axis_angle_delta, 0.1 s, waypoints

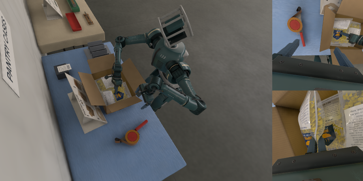R 495 82 124, 19 43 -88, 12 -90 -42, 6. L 403 338 360, 26 -17 -95, 1 -98 18, 110. Base. Camera 706 829 1240, -28 -52 -81, -94 33 11

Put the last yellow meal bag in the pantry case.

right position: 0.3 -1.6 -1.4; rotation: 0.85 0.50 0.17 4.0
left position: 0.0 0.0 0.0; rotation: 0.47 0.83 0.29 0.6
base: 0.0 -0.1 0.0
